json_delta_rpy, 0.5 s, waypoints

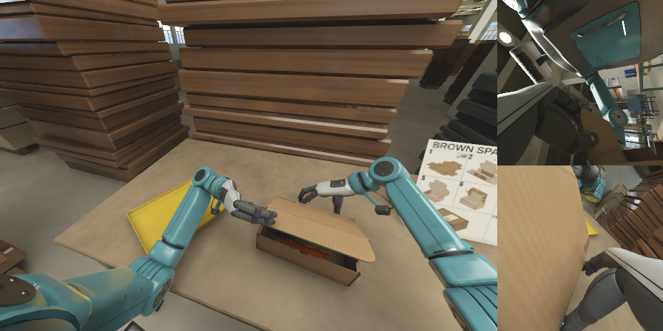R 590 -29 888, 0 10 -99, 0 99 10, 96, tips 15 -12 123, 21 105 124, 4 107 125. L 405 93 1011, 18 -97 -19, 76 26 -60, 29, tips 20 -25 124, 20 -70 126, 4 -68 126. Base. Head 24 37. Camera 164 36 1336, 73 33 -59, 41 -91 0

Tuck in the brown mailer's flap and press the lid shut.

{"right": {"position": {"x": -0.3, "y": -0.1, "z": -0.2}, "rotation": {"roll": 0.0, "pitch": 0.0, "yaw": 0.1}, "thumb": {"thumb_x": 0.1, "thumb_y": 0.2, "thumb_z": 0.6}, "index": {"index_x": 0.2, "index_y": 0.4, "index_z": -1.1}, "middle": {"middle_x": 0.1, "middle_y": -0.5, "middle_z": 0.8}}, "left": {"position": {"x": 0.6, "y": 0.1, "z": -10.4}, "rotation": {"roll": 5.4, "pitch": -19.0, "yaw": -3.0}, "grip": 0.29, "thumb": {"thumb_x": -11.9, "thumb_y": -0.2, "thumb_z": -0.5}, "index": {"index_x": 2.1, "index_y": 3.0, "index_z": -0.6}, "middle": {"middle_x": 0.0, "middle_y": 0.1, "middle_z": 0.0}}, "base": {"forward": 0.0, "left": -0.4, "turn_left": 0.0}}
